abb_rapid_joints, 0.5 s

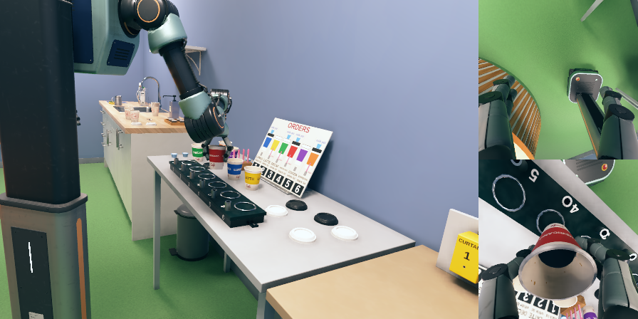R joints -3 27 111 27 -105 -69, 397 -346 150, 0 -1 -100, 21 98 0, 53, tips 0 -38 145, 12 32 146, -12 31 146. L joints 9 34 107 37 -113 101, 441 380 225, 0 0 -100, 0 -100 0, 126, tips 0 75 145, 12 -74 147, -12 -74 147. Torso joints 915. Base. Camera -809 -649 459, 96 17 -24, 19 -98 7
T_ROB_R: MoveAbsJ [-3.0,26.8,110.6,27.5,-105.1,-68.8], vmax, fine, tool0;
T_ROB_R: g_MoveTo 53.1;
T_ROB_R: Set_thumb [0.0,-38.4,144.9];
T_ROB_R: Set_index [11.5,32.0,146.4];
T_ROB_R: Set_middle [-11.5,31.4,146.1];
T_ROB_L: MoveAbsJ [9.0,34.3,107.4,37.3,-112.9,100.6], vmax, fine, tool0;
T_ROB_L: g_MoveTo 126.1;
T_ROB_L: Set_thumb [0.0,75.1,145.4];
T_ROB_L: Set_index [11.5,-74.1,146.5];
T_ROB_L: Set_middle [-11.5,-74.1,146.5];
Set_torso [915.4];
Set_base [0.0,0.0,0.0];

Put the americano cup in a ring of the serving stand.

T_ROB_R: MoveAbsJ [-8.5,29.2,106.8,29.0,-96.4,-70.5], vmax, fine, tool0;
T_ROB_R: g_MoveTo 38.1;
T_ROB_R: Set_thumb [0.0,-32.5,144.2];
T_ROB_R: Set_index [11.5,26.9,145.6];
T_ROB_R: Set_middle [-11.5,27.6,145.4];
T_ROB_L: MoveAbsJ [9.0,34.1,107.4,37.1,-113.0,100.5], vmax, fine, tool0;
Set_base [0.1,0.1,0.0];
